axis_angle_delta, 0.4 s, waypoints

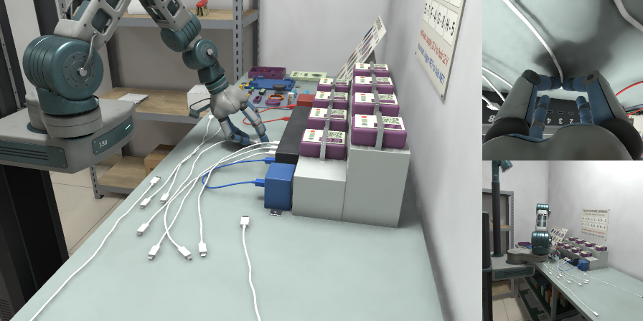R 456 251 824, 44 17 -88, 34 88 34, 52, tips 0 -15 154, 11 0 152, 0 56 167, -52 0 167. Base. Camera 743 -795 1276, -26 86 -44, 96 28 -1

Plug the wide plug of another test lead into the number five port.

position: 0.0 0.0 0.0; gripper: 7.6; thumb: 0.0 -0.9 -0.2; index: 0.5 0.0 0.0; middle: 0.0 1.7 -0.2; ring: -1.7 0.0 -0.1
base: 0.0 0.0 0.0
